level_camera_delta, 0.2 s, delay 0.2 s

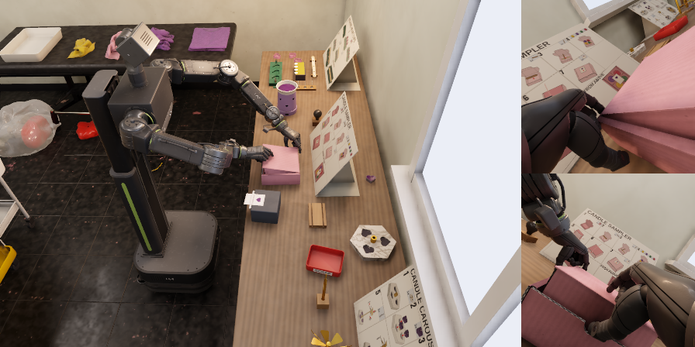R -29 1229 1341, 52 83 20, 85 -53 -1, 33, tips 13 8 104, 12 70 105, 5 37 64, -8 34 55, -18 34 48. L 104 1272 1431, 19 93 -30, -77 33 55, 37, tips 13 -5 104, 13 -73 105, 5 -36 63, -8 -33 55, -18 -33 50. Base. Camera 1316, -3 70 71, 100 4 0

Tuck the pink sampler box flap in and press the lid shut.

R494502500501500514507t500495500i500505500m500500501r500500500l500499503 L501501500500500500501t500500500i500499500m500499500r500500500l500500500
